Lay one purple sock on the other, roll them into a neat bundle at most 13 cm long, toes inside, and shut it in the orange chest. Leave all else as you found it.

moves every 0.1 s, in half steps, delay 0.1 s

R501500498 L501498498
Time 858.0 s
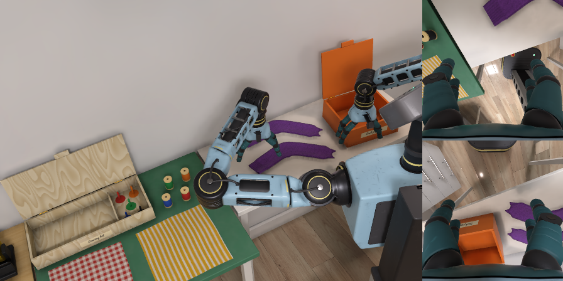C544 R598770525500600500400500493111t519434631i519566631m481566631r481434631e660682494 L511761506500600500600500507112t519566631i519434631m481434631r481566631e476725440

B503502505
B509506518
B518512536
R497500501 B526518552
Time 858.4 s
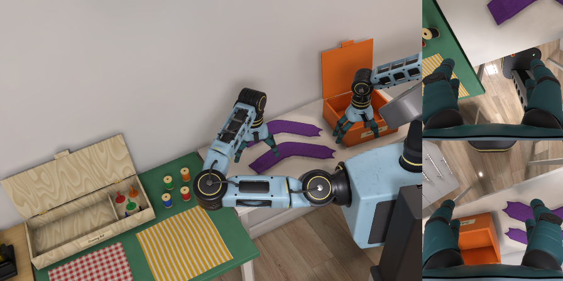C544 R591770528500600500401500488111t519434631i519566631m481566631r481434631e653682500 L505760504500600500599500511112t519566631i519434631m481434631r481566631e473725437

R496500503 B531523563
L497502501 B534526569
B533525568
B530522562
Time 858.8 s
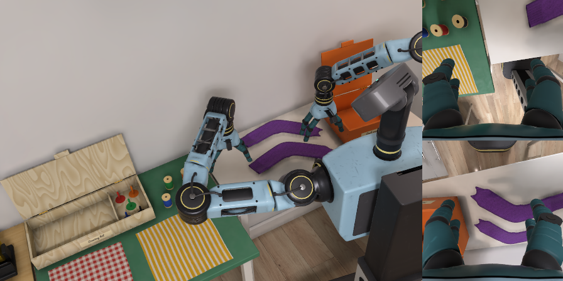C544 R559770536500600500405500470111t519434631i519566631m481566631r481434631e627682520 L479761497500600500595500530112t519566631i519434631m481434631r481566631e462725425

B524518550
B517512535
B508506516
hold
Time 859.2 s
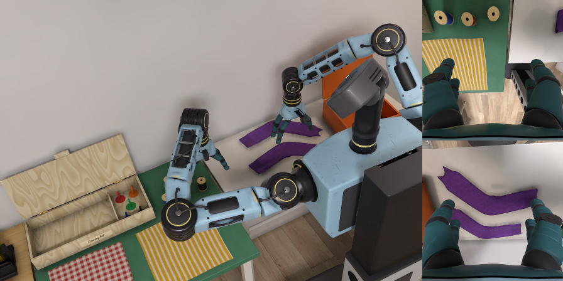C544 R541770537501600500408501460111t519434631i519566631m481566631r481434631e611681529 L466761489500600500592500540112t519566631i519434631m481434631r481566631e456725416

hold
hold
hold
hold
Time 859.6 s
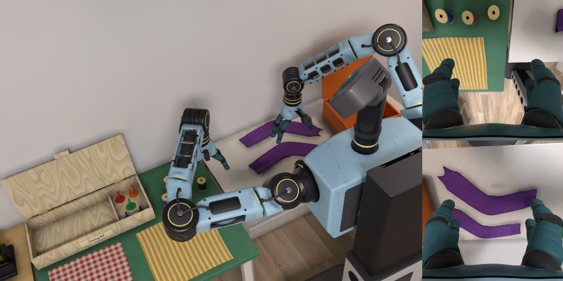C544 R543770537500600500408500460111t519434631i519566631m481566631r481434631e611682528 L467761489500600500592500540112t519566631i519434631m481434631r481566631e456725416

hold
hold
hold
R508498507500488500500t500511500i500490500m500490500r500510500 L512500516500516500500t500489500i500511500m500511500r500489500
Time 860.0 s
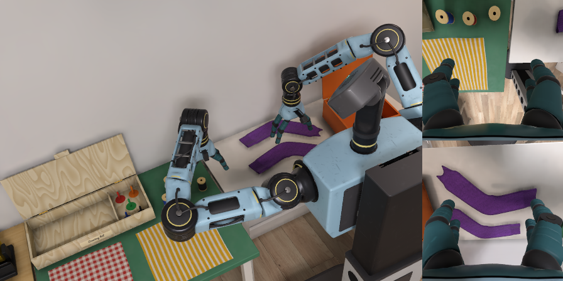C544 R542770537500600500408500460111t519434631i519566631m481566631r481434631e611682528 L467761490500600500592500540112t519566631i519434631m481434631r481566631e456725416

R511498517500474500500t500512500i500488500m500488500r500512500 L519502536500532500500t500488500i500512500m500512500r500488500
R518496530500456500500t500511500i500489500m500489500r500511500 L531504560500556500500t500489500i500511500m500511500r500489500
R523496540500442500500t500511499i500490499m500490499r500510499 L541506582500572500500t500489500i500511500m500511500r500489500
R529494548500434500500t500511500i500489500m500489500r500511500 L549508593500584500500t500489500i500511500m500511500r500489500
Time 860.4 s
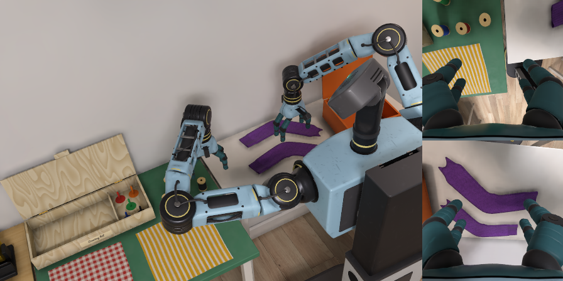C544 R544770541500600500418500443087t519449631i519553631m481553631r481447631e614683531 L470761497500600499599500517088t519551631i519447631m481447631r481553631e455721424

R529496550500430500500t500511500i500489500m500489500r500511500 L553510602502588501500t500489500i500511500m500511500r500489500
R531498551500430500500t500512500i500489500m500489500r500511500 L554512605503590499500t500489500i500510500m500511500r500490500e508454610
R531500551502428501500t500511500i500489500m500489500r500511500 L555514608503590499500t500489500i500511500m500511500r500489500
R531502551502428501500t500512500i500489500m500489500r500511500 L557516609503592499500t500489500i500511500m500511500r500489500
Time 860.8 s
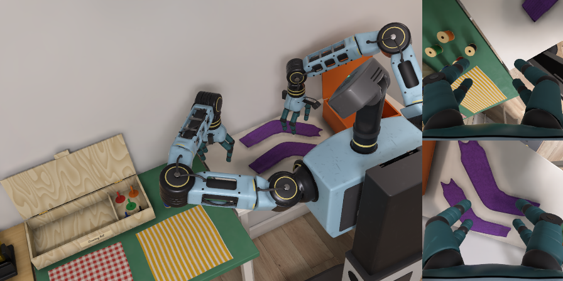C544 R548769548500600500441500419063t519462631i519541631m481541631r481459631e618686535 L477763512500600499597500475064t519539632i519458632m481459632r481542632e455715437

R530506553502428501500t500512500i500488500m500488500r500512500 L557518609503592499500t500488500i500511500m500511500r500489500
R530510553500428500500t500511500i500488500m500488500r500512500 L557520609503592499500t500488500i500512500m500512500r500488500
R530514553500428500500t500506500i500489500m500489500r500511500 L557524609503590499500t500494499i500512499m500512499r500488499
R531518551500428500500t500503500i500494500m500494500r500506500 L556528606503590499500t500496499i500506499m500506499r500494499e547502610
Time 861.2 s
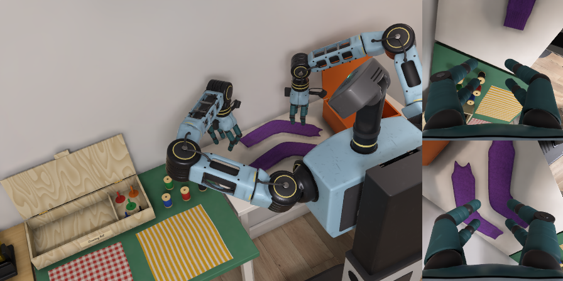C544 R552770557500600500477500403035t519476631i519528632m481528632r481472632e623691539 L485766529500600499573499431036t519524632i519472632m481472632r481528632e459711455

R529520550502428501500t500503499i500496499m500496499r500504499 L553532602502590501500e551510606
R529526548502428501500t500501500 L551536599502592501500t500493499i500508498m500508498r500492498e555514599
R528530545503428499500 L548540595503592499500t500499500i500502500m500502500r500498500e557522591
R524536543503428499500i500499500m500499500r500501500 L545544589503592499500t500495499i500510498m500510498r500490498
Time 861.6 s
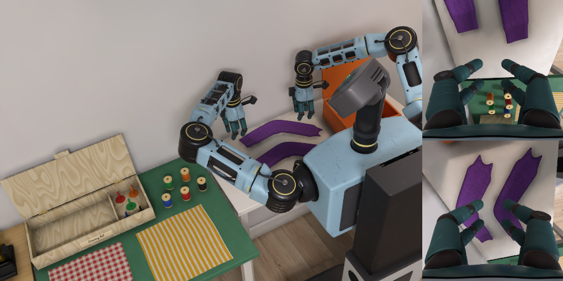C544 R557774566499600500521500402028t519478631i519522631m481522631r481478631e628698544 L494772547500600499525499403023t519519630i519480630m481480630r481520630e469712476

R524542539501428498500 L541550582503590499500t500502501i500499501m500498501r500501501
R521546537500428500500 L536554575503590499500
R519552531500428500500 L534560567503590499500t500503501m500496501
R515558527502428501500 L529566559503592499500
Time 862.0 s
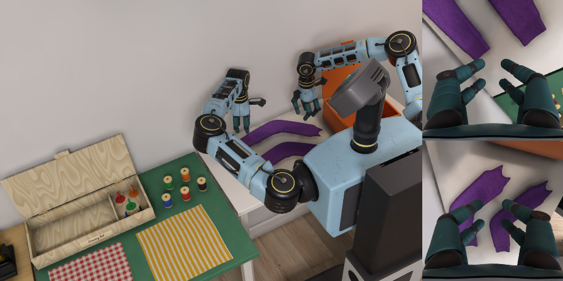C544 R560782572500600500558500418027t519478631i519522631m481522631r481478631e629704547 L501780560500600499477499403025t519521631i519480631m481479631r481520631e478719487

R513566521502428501500 L526572548502592501500e555544549
R511570517502430501500 L520576538502590501500
R511572513500434500500 L514576528502584501500
R507562508500444500500 L509566521503570499500
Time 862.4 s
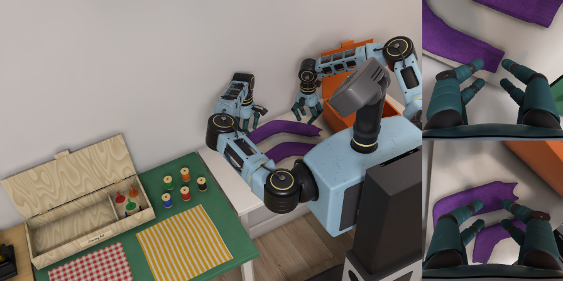C544 R562793576500600500584500446027t519478631i519522631m481522631r481478631e629711549 L504792567500600499433499425026t519521631i519479631m481479631r481521631e486726494

R504548505500458500500 L506550515503554499500
R502528501502474501500 L503530506502534501500
hold
R501504498
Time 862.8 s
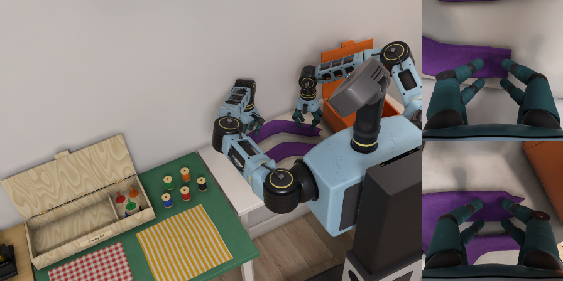C544 R563799577500600500593500463027t519478631i519522631m481522631r481478631e629715550 L505799570500600500417500444026t519521631i519479631m481479631r481521631e489730496

R501500498
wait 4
R502498496 L500498496
hold
R500498496 L500498496
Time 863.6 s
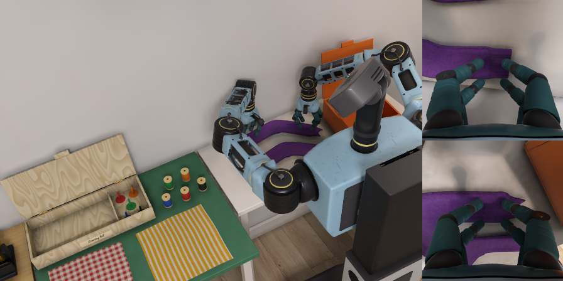C544 R563799577500600500593500463027t519478631i519522631m481522631r481478631e629715550 L505799569499600500417500444026t519521631i519479631m481479631r481521631e489730496

L500498496
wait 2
R501498498
R502500496 L500500496
R500504496 L500504496
R499508493 L498508495
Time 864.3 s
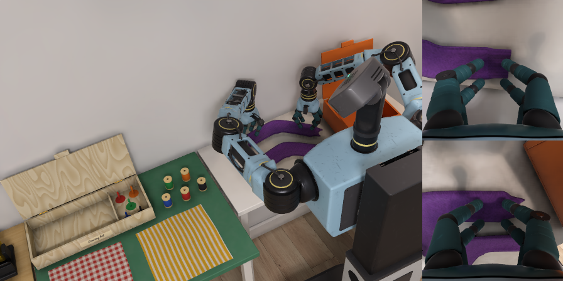C544 R563799577500600500593500463027t519478631i519522631m481522631r481478631e629715550 L505799569499600500417500444026t519521631i519479631m481479631r481521631e488730495

R499512493 L498512495
R498512495 L498512495
R498512495500502500500 L498512495
R500512496 L500512496
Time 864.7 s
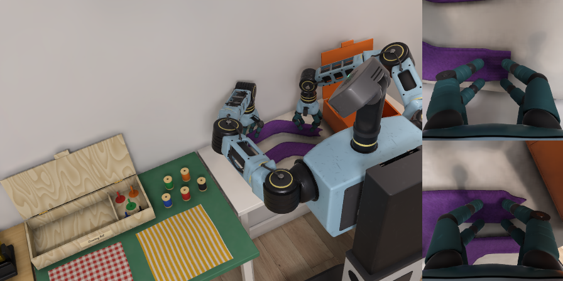C544 R563801576500600500593500463027t519478631i519522631m481522631r481478631e629716550 L505801569499600500417500444026t519521631i519479631m481479631r481521631e488731495

R500514496e488504500 L500514496
R501514498 L499514497
R501514498 L501514498
R501514498 L501514498
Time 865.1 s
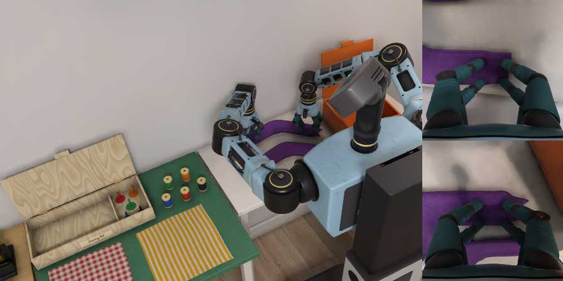C544 R563804576500600500593500463027t519478631i519522631m481522631r481478631e628716550 L505804569500600500417500444026t519521631i519479631m481479631r481521631e488732495

R499514497 L501514498
R501514498 L499512497
R501498498 L499498497
R501498498 Lr500501500
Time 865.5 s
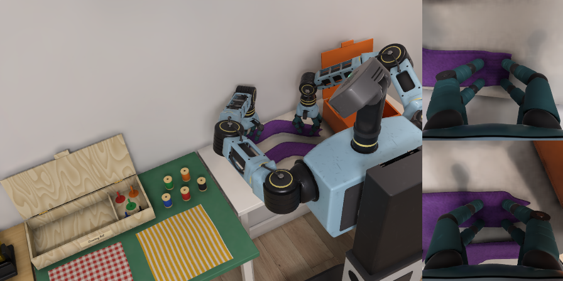C544 R563804576499600501593501463027t519478631i519522631m481522631r481478631e627717550 L505805568499600500417500444026t519521631i519479631m481479631r481521631e489733495

Lt500501500i500499500
Rt500499500
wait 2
R496500498t500505500i500496500m500496500r500504500 L503498499501502498500t500496500i500505500m500504500r500496500
R494502499498498499500 Lt500495500r500495500
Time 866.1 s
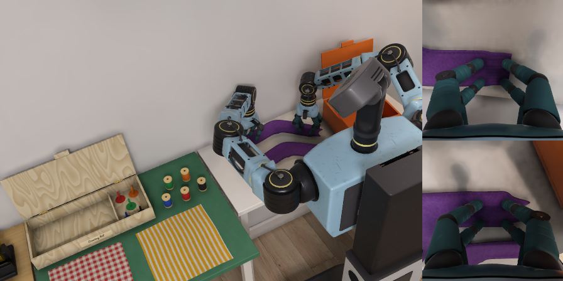C544 R562804576500600500593500463028t519478631i519522631m481522631r481478631e628717550 L505805569499600500417499444027t519522631i519478631m481479631r481521631e488733495

R491502500t500505500i500496500m500496500r500504500 L506498501t500495500i500505500m500504500
R491502500t500505500i500496500m500496500r500504500 L506498501t500495500i500505500m500504500r500495500
R492502502t500505500i500496500m500496500r500504500 L508498502t500495500i500505500m500504500r500495500
R492502502t500505500i500496500m500496500r500504500 L507498504t500495500i500505500m500504500r500495500
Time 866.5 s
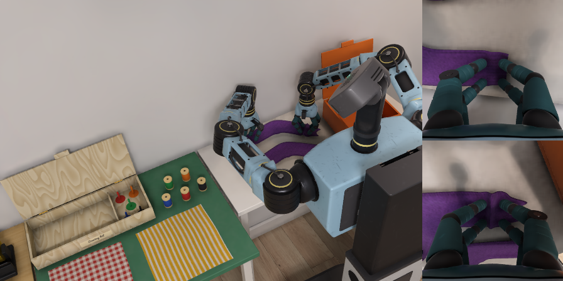C544 R561804576500600500593500463015t519485631i519517631m481517631r481484631e626717550 L505804569500600500416500445014t519515631i519485631m481484631r481516631e489733496

R492502502t500504500i500496500m500496500r500504500 L507500504t500495500i500505500m500504500r500495500
R493502501t500504500i500496500m500496500r500504500 L507500504t500495500i500505500m500504500r500495500
R493502501t500504500i500496500m500496500r500504500 L508500502t500495500i500505500m500504500r500495500
R493502501t500504500i500496500m500496500r500504500 L508498502t500495500i500505500m500504500r500495500
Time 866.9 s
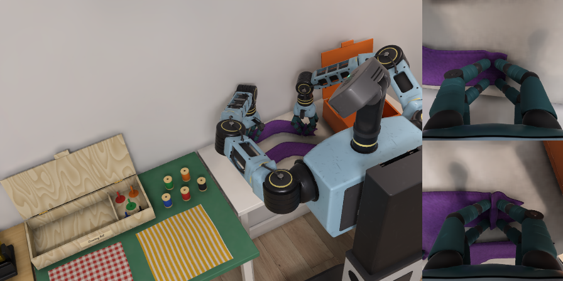C544 R560804577500600499593500463005t519491631i519512631m481512631r481489630e624718550 L506805570500600500416500445002t519509631i519490631m481488631r481510631e490733496

Rt500504500i500496500m500496500 Lt500495500i500505500m500504500r500495500
R497500501t500504500i500496500m500496500r500503500 Lt500495500i500505500m500504500r500495500
R500494500t500504500i500500499m500501500r500504500 L501492498t500494499i500506499m500505500r500495500
R500484500t500505500i500500499m500501500 L501482498i500508499m500506500r500494500
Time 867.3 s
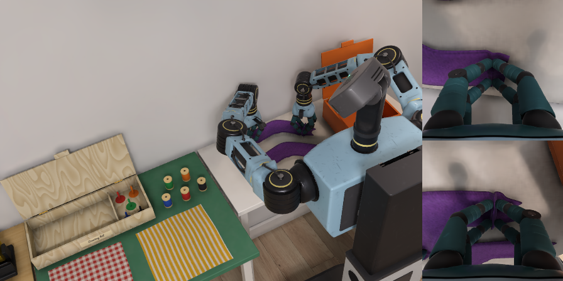C544 R559804577500600499593500463001t519494631i519511632m481510631r481491631e624718550 L507804570500600500416500445000t519505632i519492632m481491632r481506632e491733497

R501472498t500506499r500505500 L501470498t500495499m500507499r500494499
R501460498r500505500 L500460496m500508499
R501454498i500498500r500505500 L500454496t500489495i500515492m500514493r500485493
R501452498t500502499i500497499m500496499r500502499 L500454496t500477486i500533478m500532479r500467478
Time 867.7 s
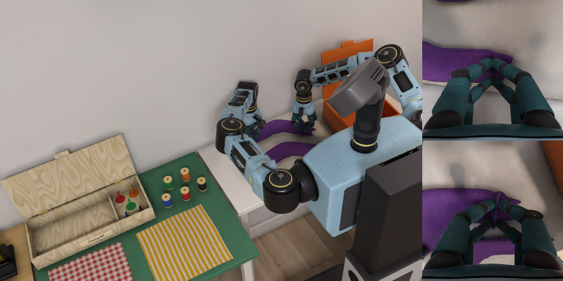C544 R559801577500600499593500463001t519497632i519515632m481512632r481494632e625716550 L507801571500600500417500445000t519505633i519493634m481492633r481506633e490732496

R499460497t500514492i500478490m500478489r500519488 L501458498t500468476i500545461m500544462r500455461
R501468498t500524484i500463476m500462475r500534474 L501468498t500466474i500547456m500544459r500455457
R501480498t500531476i500454464m500455463r500542461 L502480496
Ri500455464m500455463
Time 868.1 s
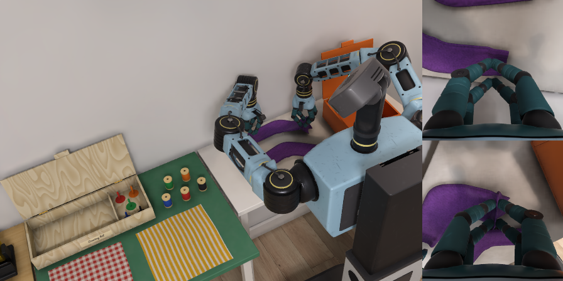C544 R559794577500600499593500463000t519498631i519514631m481512632r481495631e626713549 L507794571500600500417500445000t519502631i519494633m481495632r481504632e489728496

Lt500502500i500502498m500501499r500500499
Lr500501499
Lt500502499i500501498m500500499r500501498
Lt500499499i500504498m500503499r500498498
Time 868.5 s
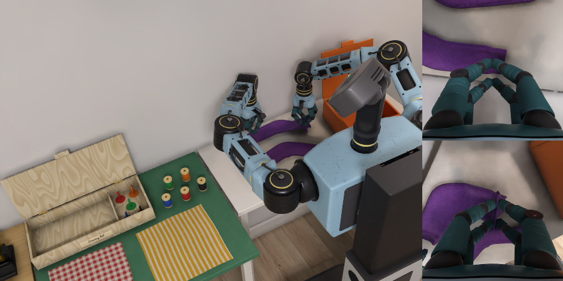C544 R559793577500600499593500463000t519498631i519514631m481511632r481495631e626713549 L507793570500600500417500445000t519506632i519492633m481493632r481506633e489728496

Lt500494496i500511494m500511495r500490494
Lt500496498i500507496m500507497r500493497
L501504498t500499499i500505498m500504498r500496498
L500514500t500507500i500496499m500495499r500505499
L502526501t500515501i500487500m500486500r500514500
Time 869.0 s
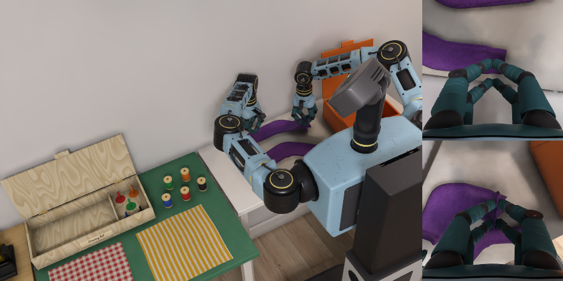C544 R559793577500600499593500463000t519498631i519514631m481511632r481495631e626713549 L507793570500600500417500445000t519506631i519493632m481494631r481506631e489728496

L503540504t500516500i500484500m500484500r500516500
L503544504r500512500
L503540504t500504500i500494500m500494500
L502526501r500502500
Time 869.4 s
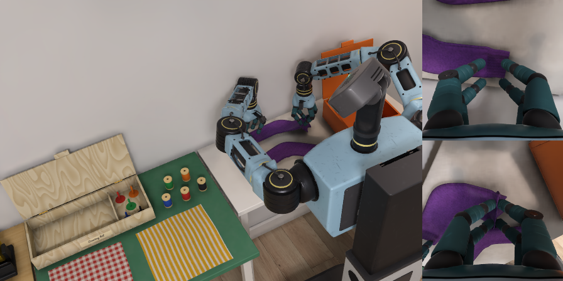C544 R559793577500600499593500463000t519498631i519514631m481511632r481495631e626713549 L508799571500600500417500445028t519522631i519479632m481479631r481521631e492732497

L503514499
hold
Lt500499500i500501500m500501500r500499500
hold
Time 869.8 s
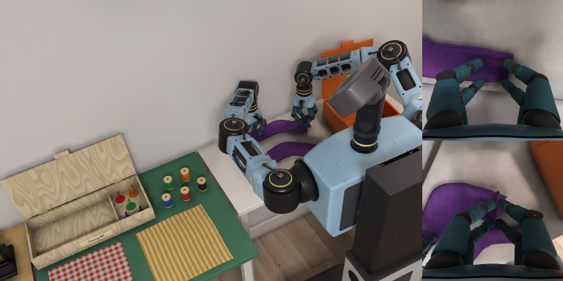C544 R559793577500600499593500463000t519498631i519514631m481511632r481495631e626713549 L508802572500600500416500445027t519522631i519478632m481478631r481522631e492733497

hold
L500500496
L500504496
L500508496
L499510497
L501510498
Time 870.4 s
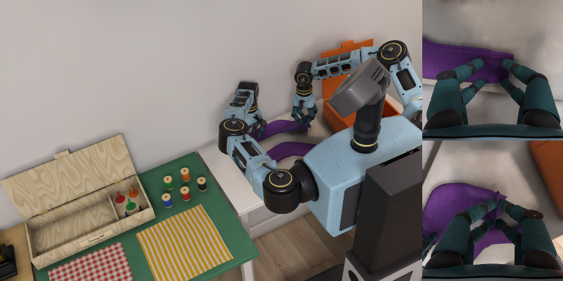C544 R559793577500600499593500463000t519498631i519514631m481511632r481495631e626713549 L508803572500600500416500445027t519522631i519479631m481479631r481522631e492734497

L501510498
L502510496
L500510496
L500510496
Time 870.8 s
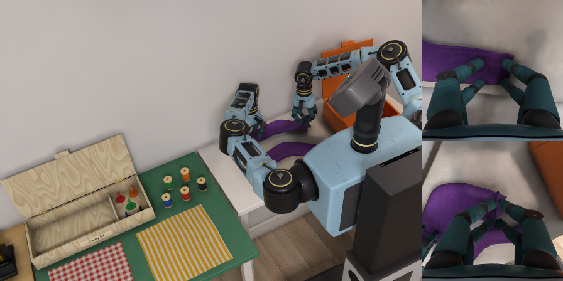C544 R559793577500600499593500463000t519498631i519514631m481511632r481495631e626713549 L508805572500600500416500445026t519522631i519479631m481479631r481522631e493735498

L499498497
hold
Li500499500m500499500
hold
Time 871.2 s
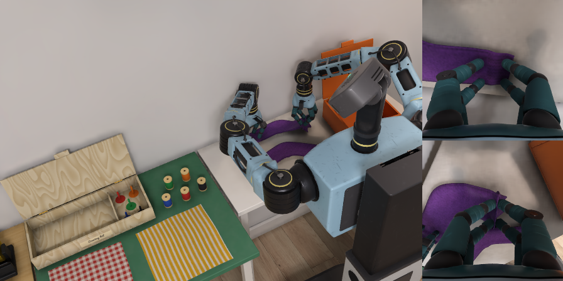C544 R559793577500600499593500463000t519498631i519514631m481511632r481495631e626713549 L508805572500600500416500445026t519521631i519479631m481479631r481521631e493735498

Li500499499
hold
L502500496t500495500i500505500m500505500r500496500
L504502497i500504500
L504502500t500495500i500504500m500506500r500495500
L506502501t500495500i500505500m500506500r500495500
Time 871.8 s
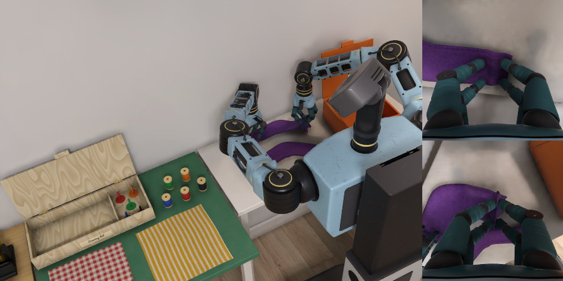C544 R559793577500600499593500463000t519498631i519514631m481511632r481495631e626713549 L508805572500600500417500445021t518518631i519481631m481481631r481519631e493735497

L508502502t500495500m500505500r500496500
L508502502t500495500i500504500m500506500r500496500
L508502502t500495500i500504500m500506500r500496500
L508502502t500495500i500504500m500505500r500496500
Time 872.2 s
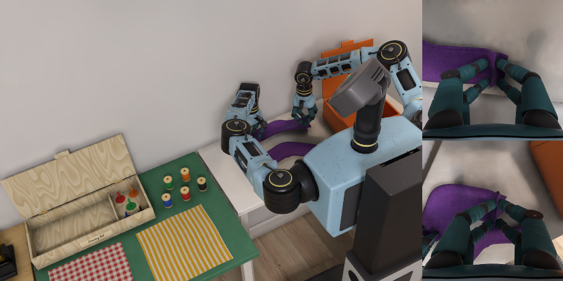C544 R559793577500600499593500463000t519498631i519514631m481511632r481495631e626713549 L509805573500600500416500445009t518511631i519486631m481488631r481513631e495735498

L508502502t500495500i500504500m500505500r500496500
L508502502t500495500i500504500m500505500r500496500
L508502502t500495500i500504500m500505500r500496500
Lt500494500i500505500m500506500r500495500
